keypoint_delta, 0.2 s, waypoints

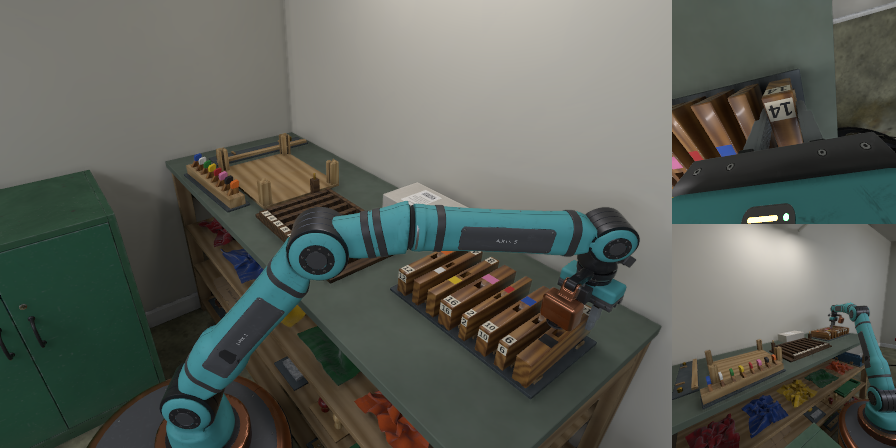R 527 672 717, 8 100 6, 58 0 -82, 34. Base. Camera 1610, 0 51 86, 100 1 0

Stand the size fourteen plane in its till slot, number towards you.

R500495501505501490493501507 B500500500
